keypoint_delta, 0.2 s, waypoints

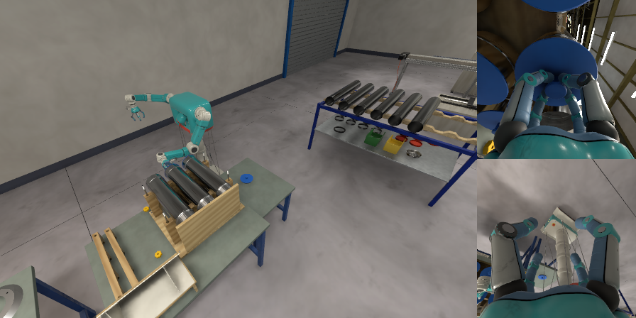R -1063 938 1839, 6 100 -1, 82 -4 58, 76, tips 0 -44 123, 44 0 123, 0 44 123, -44 0 123. L -580 1060 1168, 65 1 -76, 55 -70 46, 19, tips 0 13 122, 14 0 122, 0 -19 123, -18 0 123. Base. Camera 1464, -3 64 77, 100 4 0

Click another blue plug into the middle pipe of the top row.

R502499498503500502495500497t500499500i501500500m500500500r500500500 L511501487494509495510487509t500477484i468500476m500536475r534500476 B501500500
